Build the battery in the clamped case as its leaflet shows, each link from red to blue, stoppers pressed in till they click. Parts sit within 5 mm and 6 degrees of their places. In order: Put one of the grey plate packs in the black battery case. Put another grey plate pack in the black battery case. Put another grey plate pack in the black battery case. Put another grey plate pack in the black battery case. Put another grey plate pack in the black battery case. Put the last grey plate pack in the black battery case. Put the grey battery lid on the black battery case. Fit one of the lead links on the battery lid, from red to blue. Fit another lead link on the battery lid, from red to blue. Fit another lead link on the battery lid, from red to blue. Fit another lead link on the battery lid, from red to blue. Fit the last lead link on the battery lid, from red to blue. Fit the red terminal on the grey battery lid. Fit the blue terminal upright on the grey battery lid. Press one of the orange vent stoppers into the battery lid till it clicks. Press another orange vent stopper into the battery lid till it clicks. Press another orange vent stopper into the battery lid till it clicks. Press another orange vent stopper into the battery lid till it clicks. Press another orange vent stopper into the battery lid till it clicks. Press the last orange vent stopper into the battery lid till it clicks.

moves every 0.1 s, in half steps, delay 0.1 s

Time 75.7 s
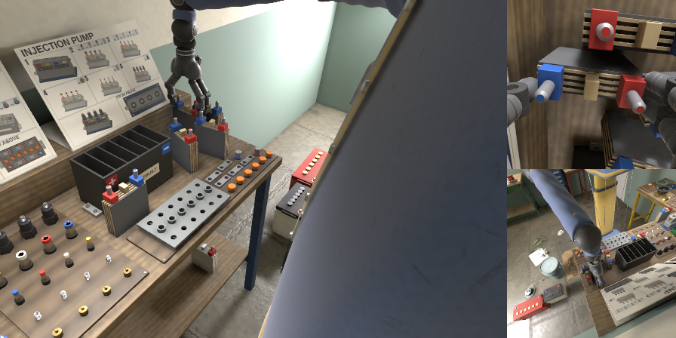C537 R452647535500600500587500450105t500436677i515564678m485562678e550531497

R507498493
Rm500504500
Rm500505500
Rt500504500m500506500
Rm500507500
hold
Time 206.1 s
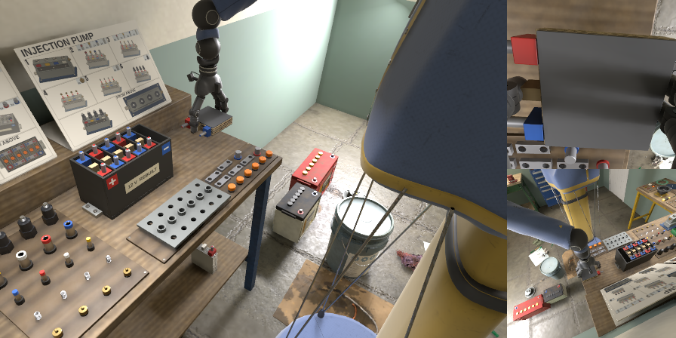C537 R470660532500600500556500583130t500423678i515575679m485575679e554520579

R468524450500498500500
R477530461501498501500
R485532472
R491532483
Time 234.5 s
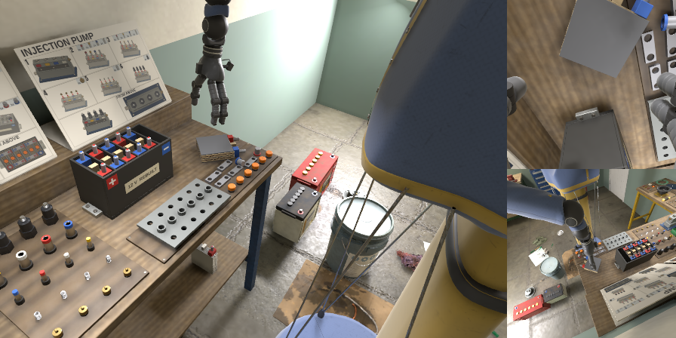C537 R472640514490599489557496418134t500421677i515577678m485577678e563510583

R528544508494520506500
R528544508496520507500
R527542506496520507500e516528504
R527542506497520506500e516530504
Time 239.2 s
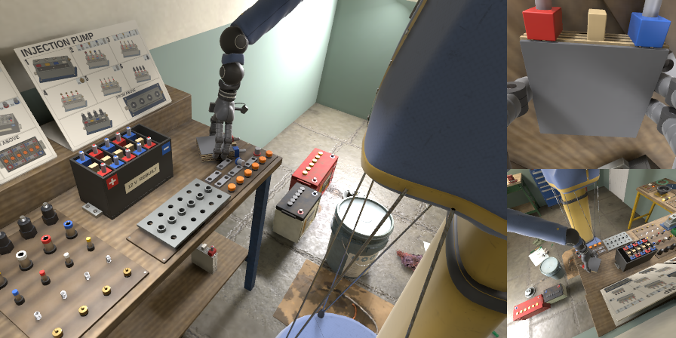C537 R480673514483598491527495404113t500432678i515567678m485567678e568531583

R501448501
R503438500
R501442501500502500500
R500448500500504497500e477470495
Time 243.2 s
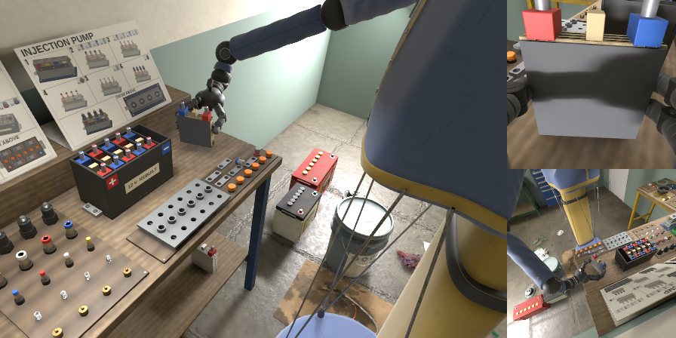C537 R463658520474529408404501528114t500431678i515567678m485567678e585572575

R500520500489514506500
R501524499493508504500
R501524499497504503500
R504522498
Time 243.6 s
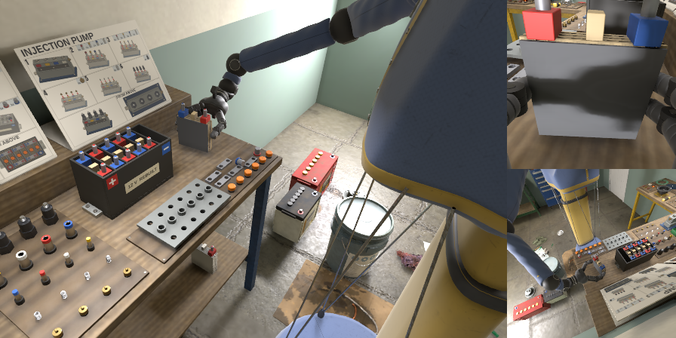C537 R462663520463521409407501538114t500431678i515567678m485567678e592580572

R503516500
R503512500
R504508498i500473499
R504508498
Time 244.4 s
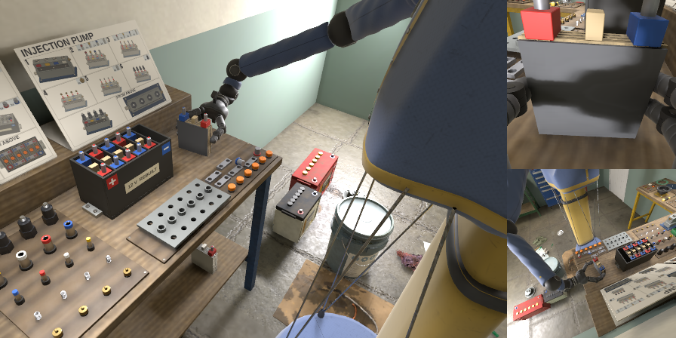C537 R462666520463520409408500538114t500430677i515566678m485566678e590582570

hold
hold
hold
R504496501
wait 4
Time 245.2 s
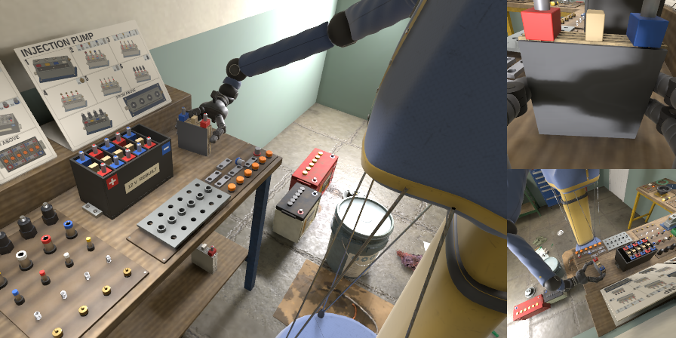C537 R462666520463520409408500538114t500430677i515566678m485566678e590582571

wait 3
R503500500t500532499i500476500m500471500
Rt500515501i500489501m500487501
Rt500499500i500501500m500501500
Rt500498500i500502500m500502500
Rt500498500i500503500m500503500
Rt500497500i500504500m500503500
Rt500492500i500509500m500509500
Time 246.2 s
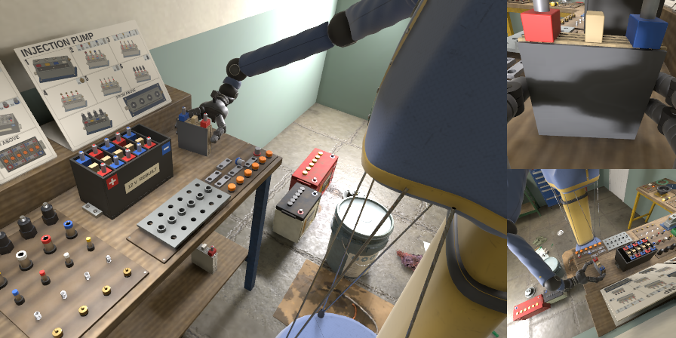C537 R462666520462520409408500538119t500427677i515569678m485569678e590582571

Rt500488499i500513500m500513500
Rt500492499
hold
Ri500501500
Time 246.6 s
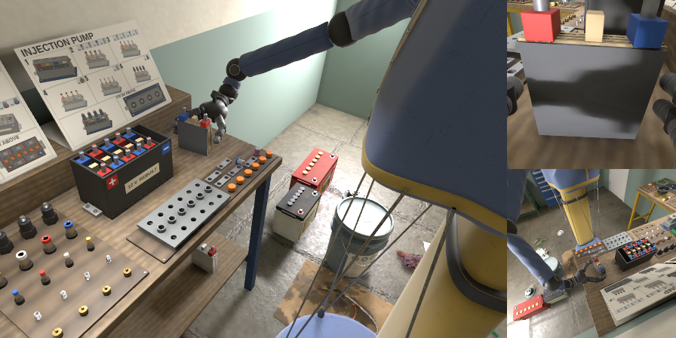C537 R462666520463520409408500538143t500417677i515582678m485581678e590582571

hold
hold
hold
R504494498507500496500
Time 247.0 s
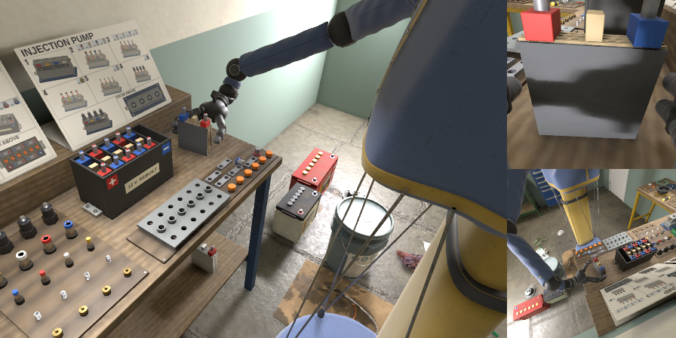C537 R462666520463520409408500538145t500416676i515583678m485583678e590582571

R506486497515500493500
R504468498527500490500
R504452498535500487500
R500442500539500485500
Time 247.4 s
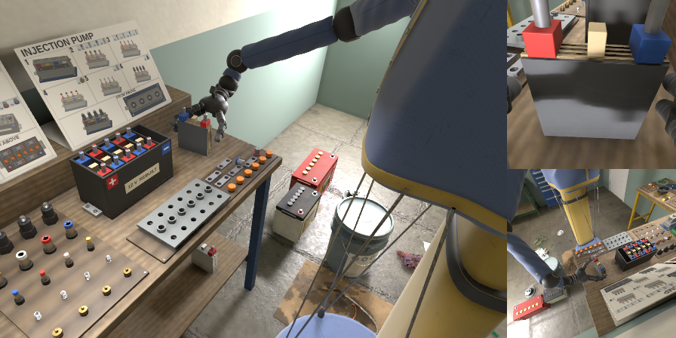C537 R463662520464534413408500538145t500416676i515583678m485583678e594578574

R500446497539500485500t500506500i500495500m500495500
R498452496539498482500t500513500i500488500m500488500
R498456496539498482500t500512500i500488500m500488500
R498460493542498482500t500508500i500490500m500495500e449448512
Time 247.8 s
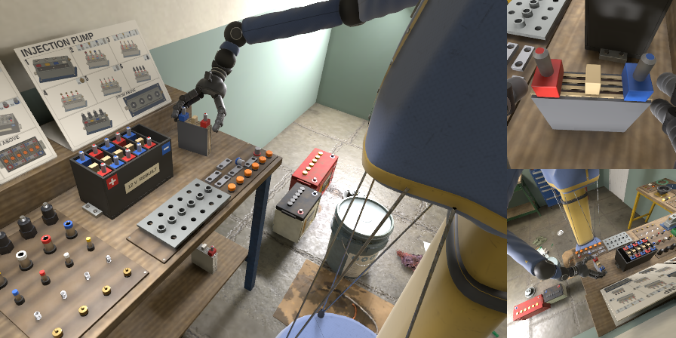C537 R462652519469561427408500539127t500425676i515574678m485574678e597567580

R500464492542498482500t500505500i500495500m500495500e438452507
R497462492542498482500t500497501e426456502
R498466493542498482500t500509502i500488501m500486501
R498470493542498482500t500502500i500499500m500498500
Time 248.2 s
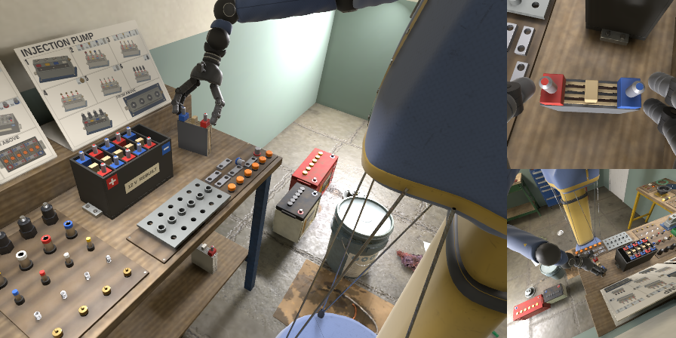C537 R462645518478583448408500539117t500429677i515567678m485568678e590556583

R496472490539498482500t500510500i500493500m500493500
R497476489539498482500t500497499i500505500m500505500
R497476489539498482500i500504500m500504500e383464469
R497478489539498482500e375444466
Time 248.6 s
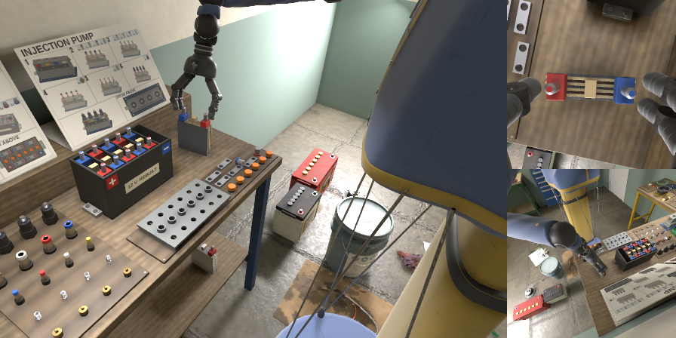C537 R462640517488596473408499539107t500434677i515564679m485564679e576549582

R498480490538500481500e368424462
R498484493531500485500e385434461
R498488496522500488500e410454464
R503494500513500493500e439476472
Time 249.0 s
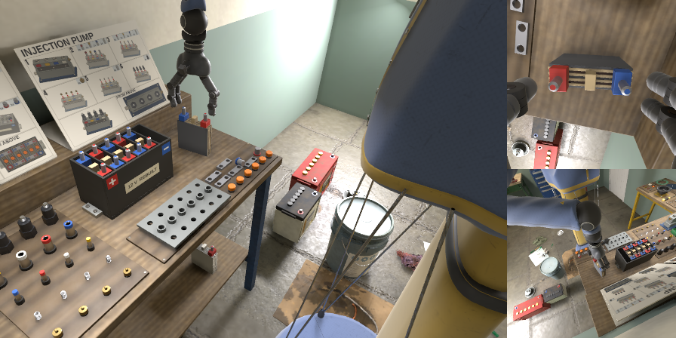C537 R461636516498600497408500539113t500432677i515566678m485566678e556536577

hold
hold
hold
R501502499
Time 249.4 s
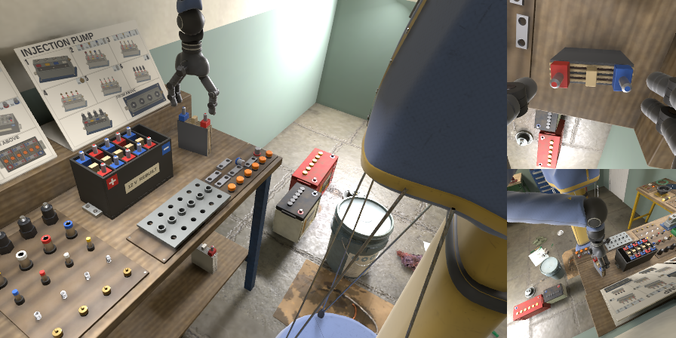C537 R461636516501600500408501539113t500432677i515566678m485567678e551532575

hold
R501502499
R501502499
hold
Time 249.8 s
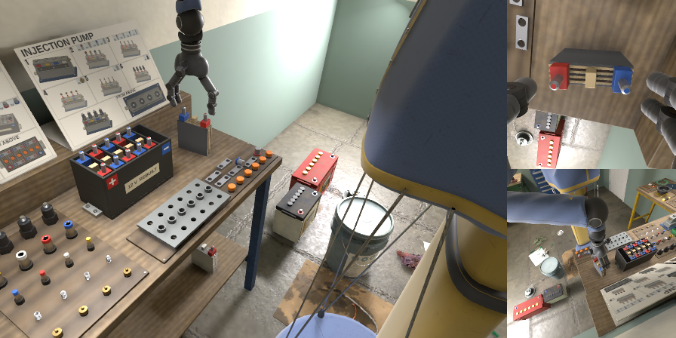C537 R461636516501600500408501539113t500432677i515566678m485567678e551532575

hold
hold
R504508501e486500492
R506516503500500503500e481496490
R504528504e483492492
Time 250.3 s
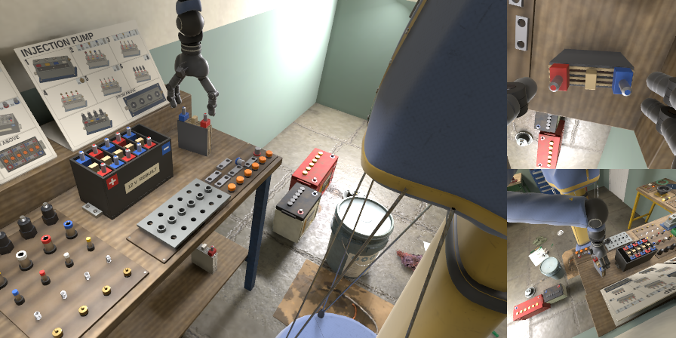C537 R461637516501600500408501539113t500432677i515566678m485567678e551532575

R504536504e477488489
R504538504e473480488
R504534501e471480486
R503522500e471480486
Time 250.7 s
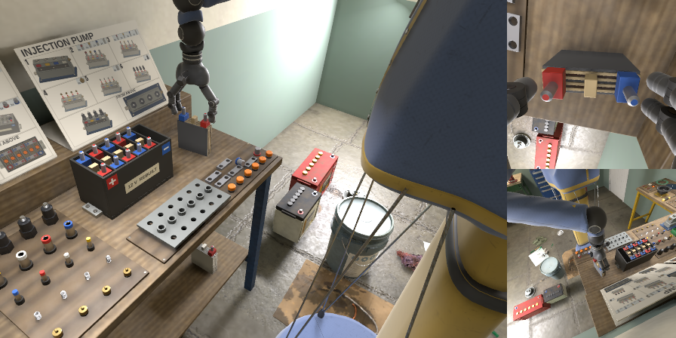C537 R461644516500600500408500539113t500432677i515566678m485567678e549529575

R504514501e476486488
Re480494489
R504500501
hold
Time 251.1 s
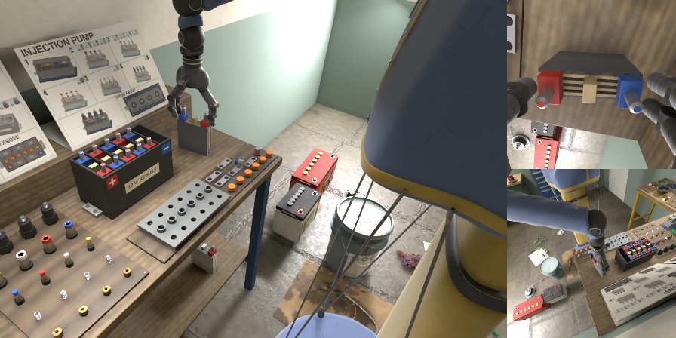C537 R461647516500600500408500539113t500432677i515566678m485567678e547525574

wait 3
R503500503
hold
hold
R504500501
hold
hold
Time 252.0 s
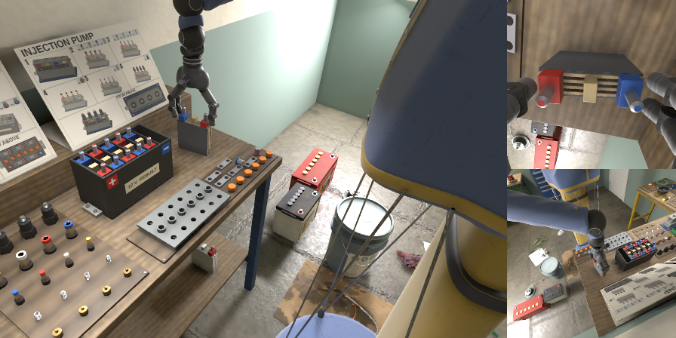C537 R461647516500600500408500539113t500432677i515566678m485567678e548525574

Rt500511500i500493500m500492500
Rt500515500i500489500m500489500
Rt500512500i500489500m500489500
Rt500498500i500501500m500500499
Rt500511500i500491500m500491500
Rt500526499i500481500m500480500
Rt500537496i500473498m500472499
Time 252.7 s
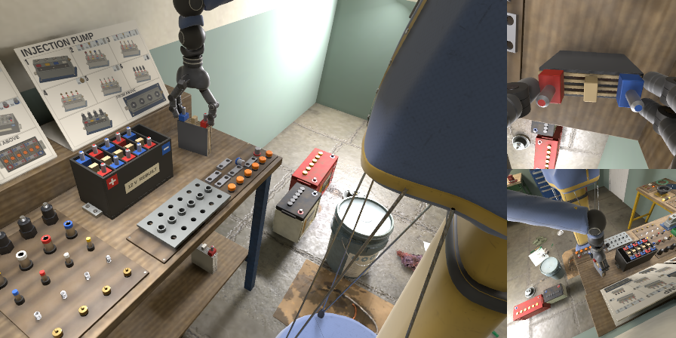C537 R461647516500600500408500539103t500436677i515561678m485561678e548525574

hold
Rt500538495i500471498m500471498
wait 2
R503498500
R503496500
R501490501
R501480501
R501464501499496501500
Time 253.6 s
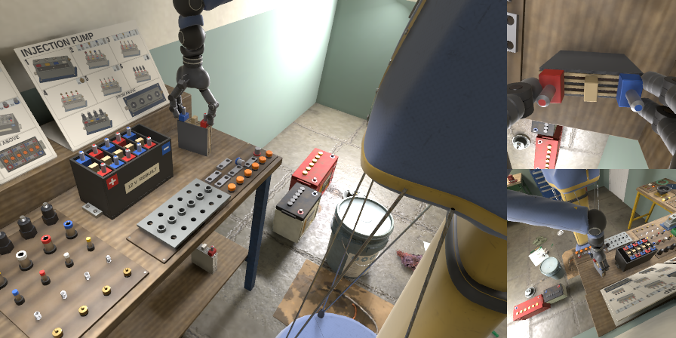C537 R461646516500600500408500539100t500438677i515560678m485560678e548525574

R503452500499492501500e486472495
R503434500500482500500e476448491
R503430500500472500500e470434488
R501432501500458500500e474434489
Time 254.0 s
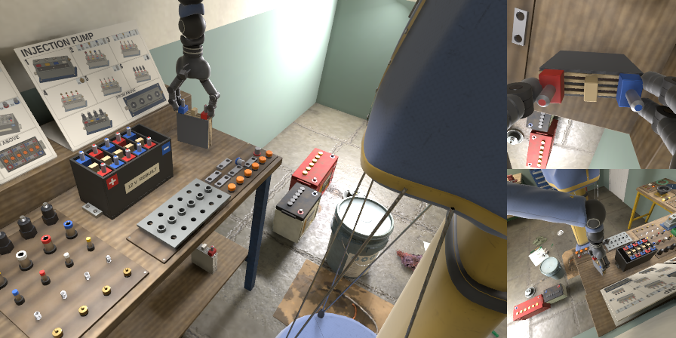C537 R461637516500600500405500530100t500438677i515560678m485560678e548519575

R503436503500448500500e480444489
R501436501500444500500
R501436501500444500500
R504440501499444499500
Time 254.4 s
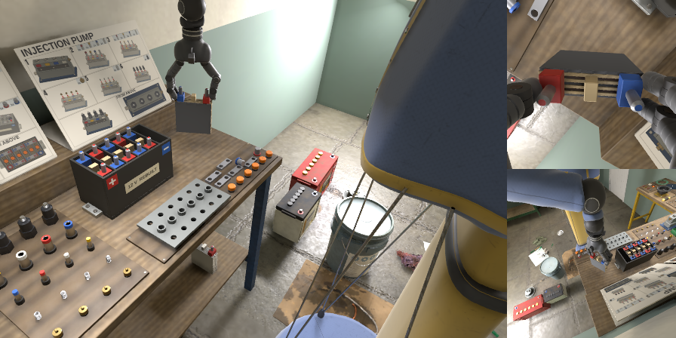C537 R461625516499600500400499493100t500438677i515560678m485560678e548506576

R501436501499442499500e481460488
R501436501500442500500e483454486
R500436500500444500500e480450483
R501442499500444500500e475434476
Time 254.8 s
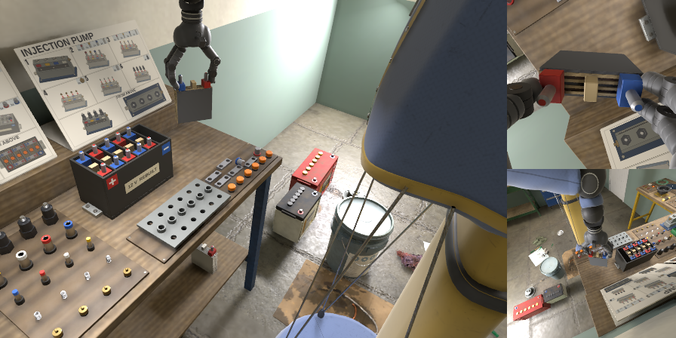C537 R461614516499600500412500453100t500438677i515560678m485560678e549498576

R497440494500442500500e473426474
R496450490500442500500e465450470
R488454486500444500500e464464471
R485464481500444500500e457472467
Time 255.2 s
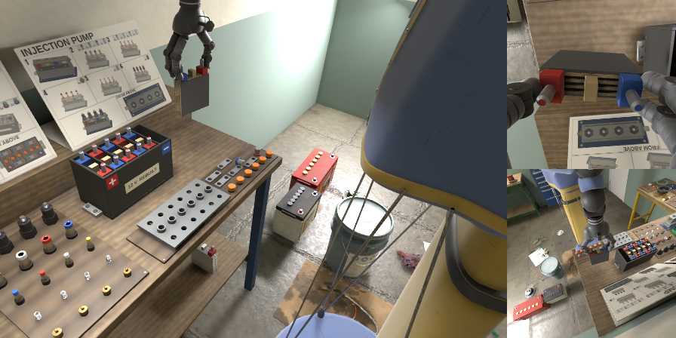C537 R460604515500600500439500421100t500438677i515560679m485560678e549485574

R482472472500444500500e448476461
R478478465500444500500e441484457
R474482461500442500500e437484453
R471488458500444500500e434484448
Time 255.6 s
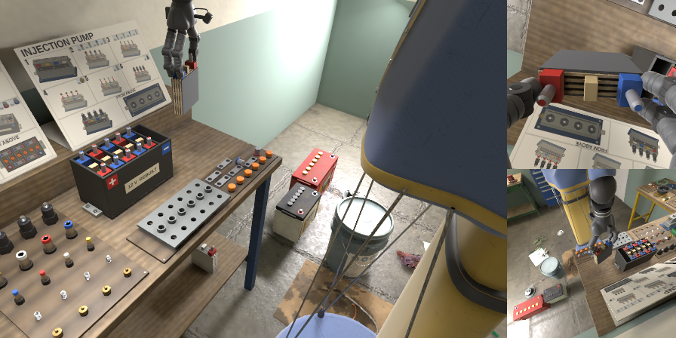C537 R455599508500600501476501403100t500438677i515560679m485560678e543479569

R471492455501444501500e432490446
R469492454501444501500e434490445
R469492454501442501500e435488443
R469492454501442501500e437490442
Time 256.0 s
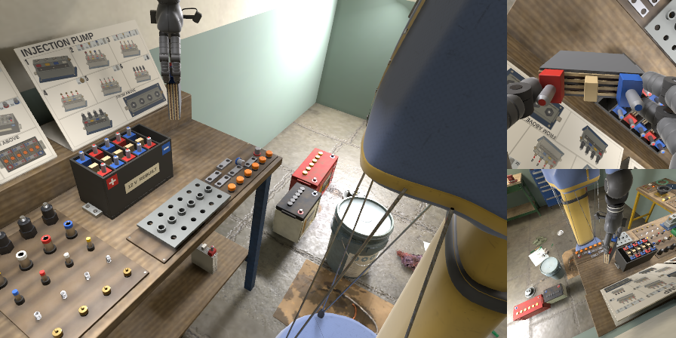C537 R448599499500600502517502402100t500438677i515560679m485560678e534476561

R468490453500444503500e439490442
R468492453500444503500e441494443
R469494454500444503500e442494442
R472496457501446501500e444494440
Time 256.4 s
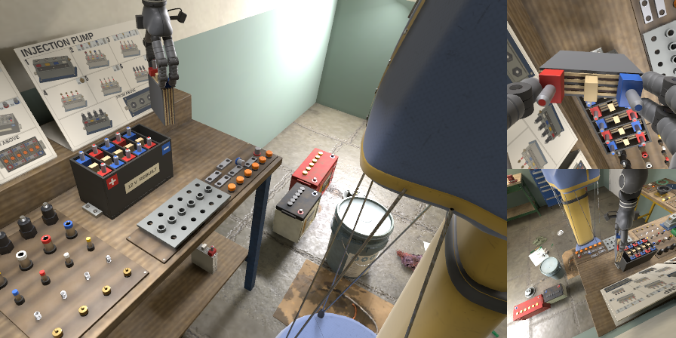C537 R441599489498600502556503417100t500438677i515560679m485560678e525473552

R474498461501450501500e449508449
R478502465500458503500e455522460
R485510475500468503500e460524464
R491514486500480503500e465516467
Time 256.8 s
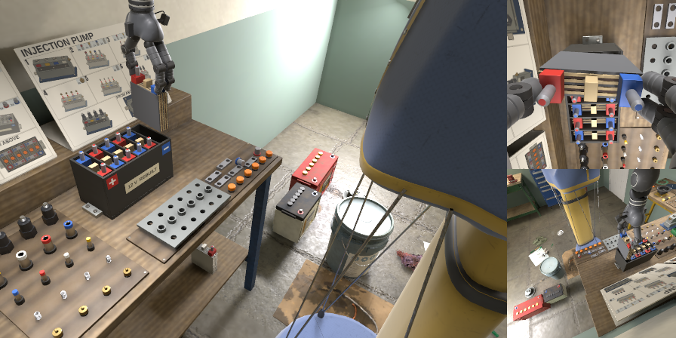C537 R435601481497600502581504441100t500438677i515560679m485560678e518473545

R497514492500490503500e471516472
R503510497e476520479
R504504501500498500500e477520481
R504498501e480512481
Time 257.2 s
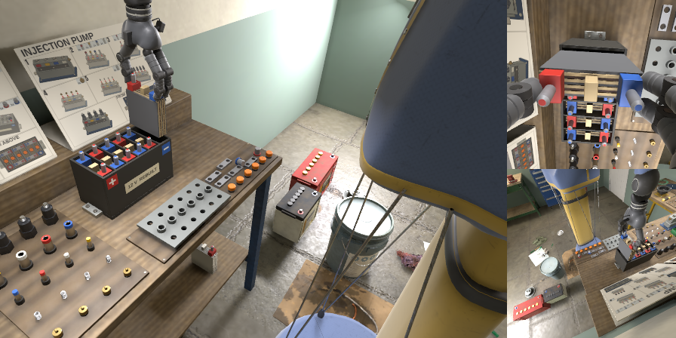C537 R433605479496600502585505447100t500438677i515560679m485560678e515475543

Re481506479
hold
R504492501
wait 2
R504492501
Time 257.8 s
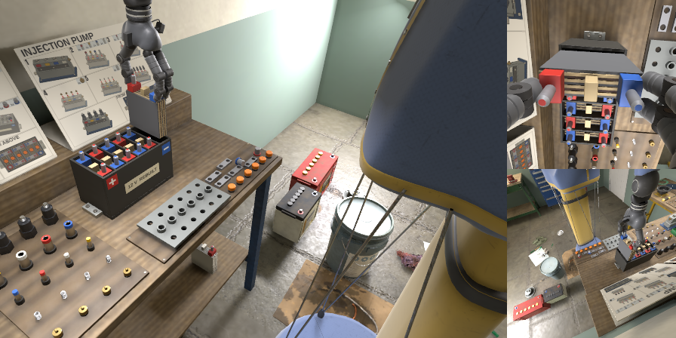C537 R433605479496600502585504447100t500438677i515560679m485560678e515476543

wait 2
R504500501500500503500
R504510501500502503500
R506512500501502501500
R503504500
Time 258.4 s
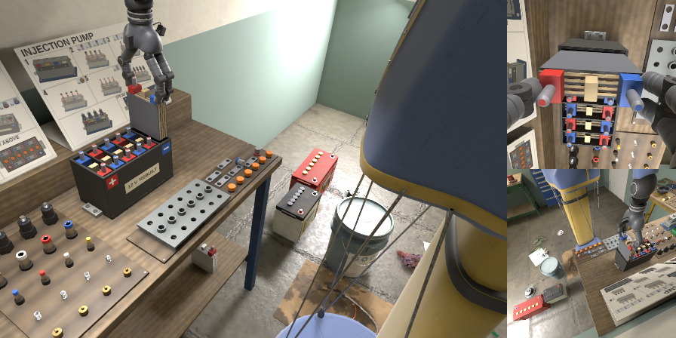C537 R434608479496600502584505446100t500438677i515560679m485560678e515477544

R504498498
R507498498
R507500498
R504500501
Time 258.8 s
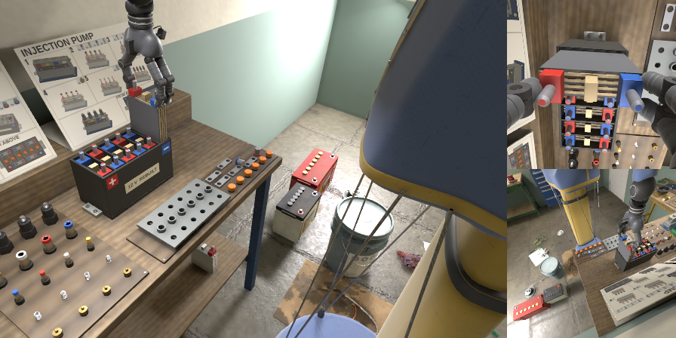C537 R434609479496600503584505446100t500438677i515560679m485560678e514478543

hold
hold
hold
R503506500e478514479
R501522501499500499500e474526478
